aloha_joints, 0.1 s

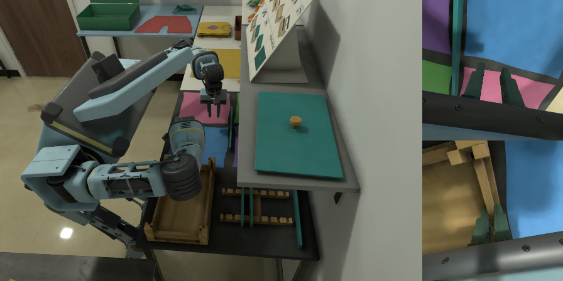R joints 136 5 -104 114 97 -74 104, 350 38 33, 0 -1 -100, -6 100 -1, 7. L joints 123 66 -81 127 -85 98 -26, 416 293 99, 0 1 -100, -100 -5 0, 26. Torso joints 309. Base. Camera 563 -700 910, -12 71 -70, 99 14 -3
[2.144, 1.150, -1.406, 2.212, -1.484, 1.707, -0.455, 0.23, 2.374, 0.080, -1.819, 1.992, 1.686, -1.287, 1.810, 0.06, 0.309, 0.000, 0.000, 0.000]

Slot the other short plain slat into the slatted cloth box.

[2.144, 1.150, -1.406, 2.212, -1.485, 1.707, -0.455, 0.23, 2.374, 0.080, -1.819, 1.992, 1.686, -1.287, 1.810, 0.18, 0.309, 0.000, 0.000, 0.000]
